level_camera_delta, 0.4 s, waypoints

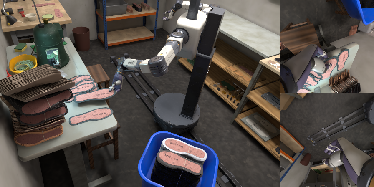R 304 821 2207, -70 31 64, 23 95 -21, 21, tips 15 29 124, 21 65 126, 4 65 126, -13 66 122, -28 67 109. L -136 909 1058, -54 6 -84, -15 -99 3, 0, tips 16 -35 123, 20 -50 124, 4 -48 125, -13 -47 122, -28 -49 109. Base. Camera 1706, 4 65 76, 100 -6 0

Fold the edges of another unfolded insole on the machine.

R499500500500500500501t500500500i500500500r500500500l500500500 L446434539501501499501t501490497i500505498m500504498r500500500l500500500 B500500500
